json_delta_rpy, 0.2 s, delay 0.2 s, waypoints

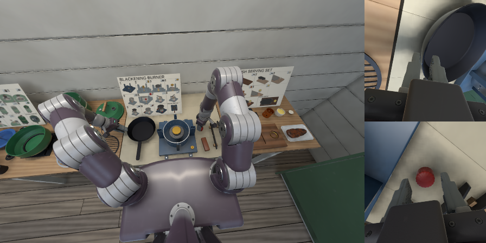R 414 -183 42, 0 0 -100, 71 -71 0, 52. L 425 351 65, 7 -47 -88, 13 -87 47, 19. Base. Camera 11 -5 805, 51 -5 -86, -10 -100 0

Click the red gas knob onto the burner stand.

{"right": {"position": {"x": -0.4, "y": 0.1, "z": -23.1}}, "left": {"position": {"x": 0.1, "y": 0.1, "z": -0.1}}, "base": {"forward": 0.4, "left": -0.3, "turn_left": 0.0}}
